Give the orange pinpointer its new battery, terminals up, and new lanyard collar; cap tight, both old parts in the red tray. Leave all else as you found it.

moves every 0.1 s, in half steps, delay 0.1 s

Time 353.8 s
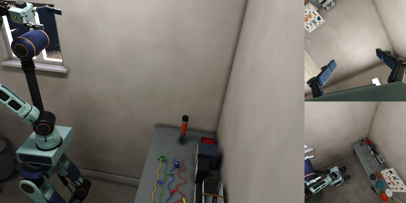C531 R384564524597513478525473593138e293634511

R560566442528510523500
R566570447528510523500
R569574453528512523500
R569574463526514522500
R568576471525514523500e534478500
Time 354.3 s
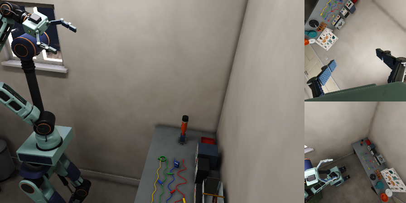C531 R402583509589539476541456580138e298631508

R554558480519510519500
R524526490507506508500
hold
hold
hold
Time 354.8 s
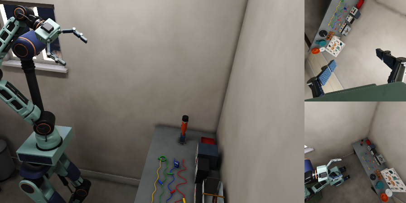C531 R410593506583550475551452572138e303628508

R503500500
R506502505503500500500
R517504507506502502500
R529510511509502504500
R540514517511504505500e532484501
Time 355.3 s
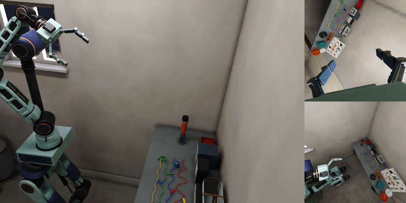C531 R413593507582552476552451570138e304627509

R550518519515506506500e540480502
R563524526517508507500e549476508
R571530532521510508500e556474511
R577538537523512509500e564476514
R585546540525514510500e571476517
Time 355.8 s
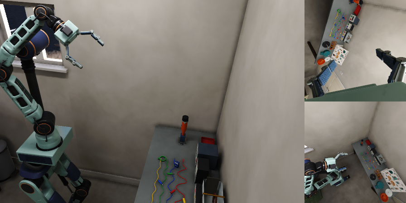C531 R429600514576561480560444557138e316621511

R591554544525516513500e579476521
R593564548527518514500e585480522
R597574554529522514500e590486523
R596584558529524514500
R597596564529528514500
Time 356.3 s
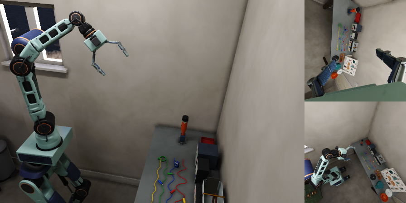C531 R455617527563576485576442529138e340615517

R594606564528532516500
R589614565530534517500
R584624564529536518500
R576632563527538517500
R570638561524540518500
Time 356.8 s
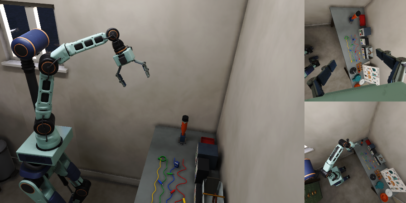C531 R480649545544589490588455487138e368617526

R556638556523540519500
R547636551521540518500e586542521
R539634545519540519500e579544518
R531632542516540519500e575546520
R523624539513536517500e566546518
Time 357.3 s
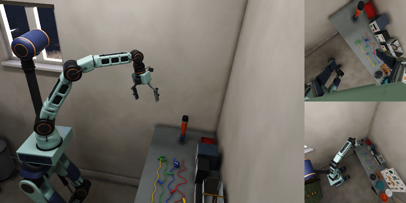C531 R494687559523597495581478446138e394628533

R515618533511536515500e558548515
R510608530509532514500e551546512
R504598525507530515500e545542510
R502582521506526512500
R500568517505520511500
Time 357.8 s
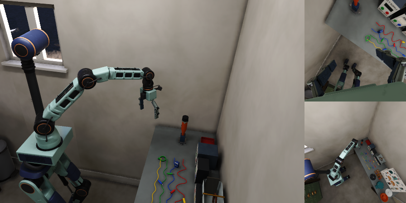C531 R497717568506600498562495421138e410642538

R498554513504516508500
R499540509501512506500
R498524503500508503500
R499510502
R500502500
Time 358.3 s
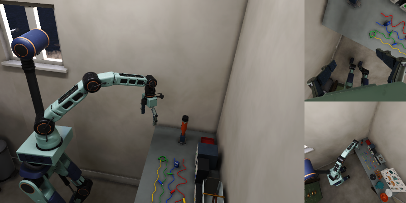C531 R497729571500600500551500414138e416648540

hold
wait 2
B503501500
B511505500
B522511500
B534516501
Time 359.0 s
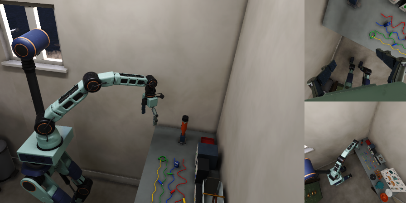C531 R499729571501600500552500414138e417648540

B543520501
B549523501
B553525500
B557527501
B557527501
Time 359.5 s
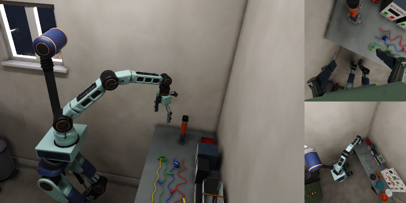C531 R524729580501600500552500414138e442648549

B555526501
B551524501
B545520500
B537517500
B527513500
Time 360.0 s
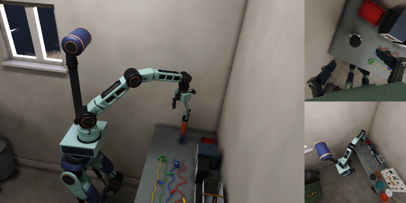C531 R555729590500600500552500415138e473648559

B516508501
B506502500
hold
hold
hold
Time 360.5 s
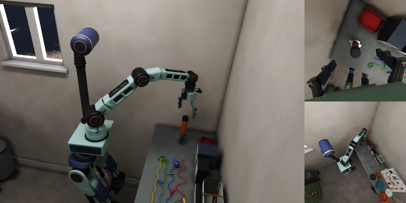C531 R563729592500600500552500415138e482648561

hold
hold
R502508501500500500460
R503518500500500500460
R503532500500500500460
R504538501500500500460
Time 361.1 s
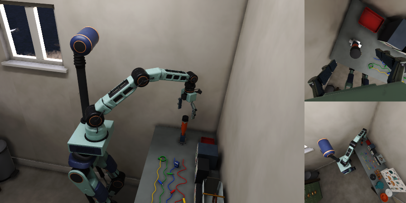C531 R563731593500600500552500415132e482648561

R502534501500500500460
R502522501500500500460
R500508500500500500466
R500502500
hold
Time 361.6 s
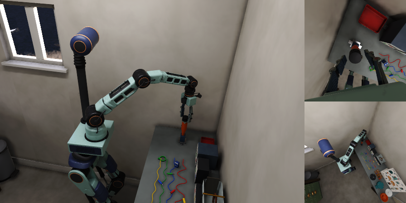C531 R564738593500600500552500415063e484651562

hold
R500500500500500500460
R500500500500500500460
R500500500500500500460
R500500500500500500460
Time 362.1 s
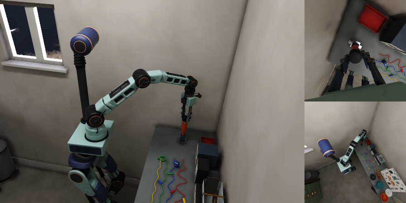C531 R564738593500600500552500415042e484651562

R500500500500500500490
R500500500500500500490
R500500500500494500490
R500500500500470500500
R500500500500440500500
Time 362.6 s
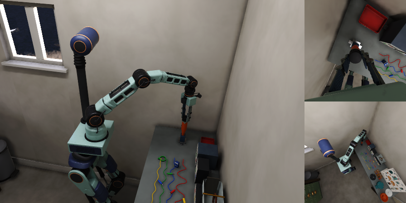C531 R564738593500600500553500415041e484651562

R500500500500412500500
R500500500502396501500
R500500500502392501500
R501500498502390501500
R501500498502390501500e510506473
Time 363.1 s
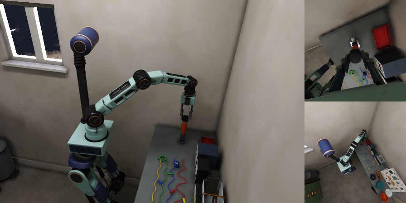C531 R564738593500600500598499480041e485651558

R501500498502392501500
R501500498502392501500
R503500500500390503500
R503500500500390503500
R503500500502390501500
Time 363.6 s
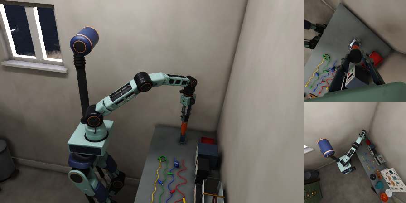C531 R564738593501600500566500575041e487652552

R503500500500390500500e511512478
R503500500500390500500
R503500500502390501500
R503500500502390501500
R503500500502390501500
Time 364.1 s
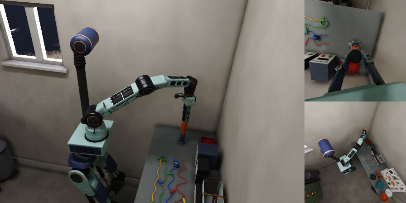C531 R563738593501600500469500595041e489654547

R503500500502390501500
R503500500502390501500e513516482
R502500501502392501500
R502500501500392503500
R502500501500392503500
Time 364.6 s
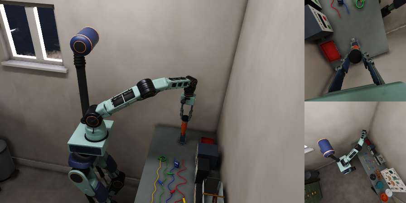C531 R564738593501600500402501521041e491657543

R502500501500390503500e513522485
R502500501500390503500
R502500501500392503500
R502500501500390503500
R502500501499390502500
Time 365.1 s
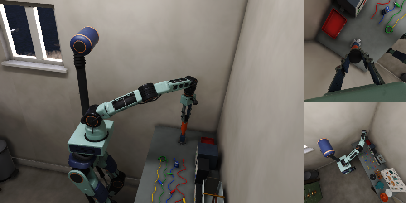C531 R564737593501600500432501426041e494661539

R500500500499390502500e510520493
R500500500499390502500
R500500500500392500500
R500500500500406500500
R501500498500426500500
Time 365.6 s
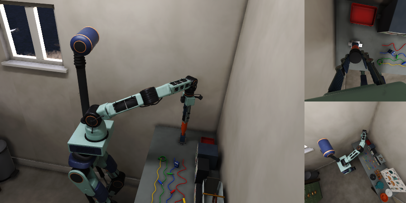C531 R564737593501600500530500404041e496665536

R501500498500456500500
hold
hold
hold
R501500498500500500515
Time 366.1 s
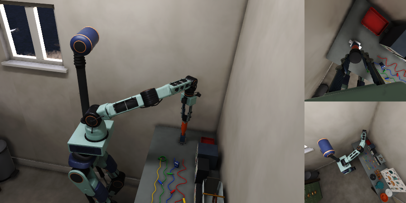C531 R564737593500600500561500421041e496666535

hold
hold
hold
hold
hold
hold
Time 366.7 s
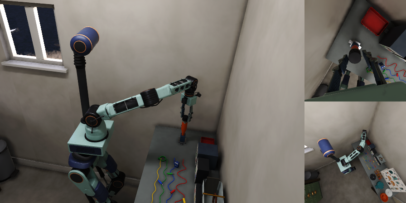C531 R564737593500600500561500421056e497666535

hold
R500500500500532500500e502502501
R500500500500564500500
R500500500500586500500
R499500502500602500500
R500500500498608499500e496488509
